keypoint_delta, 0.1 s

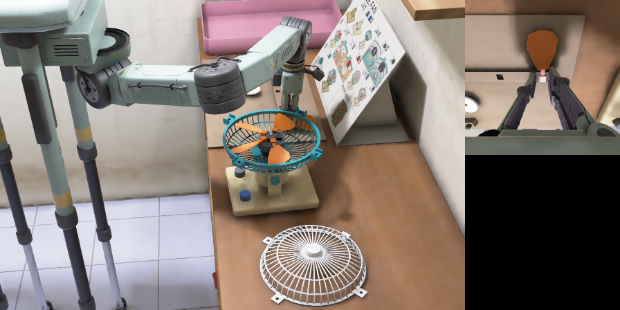R 112 1039 1580, -7 100 0, 7 0 -100, 22. Base. Camera 1084, -2 59 81, 100 3 0

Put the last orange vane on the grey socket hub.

R500500500501500478498500522
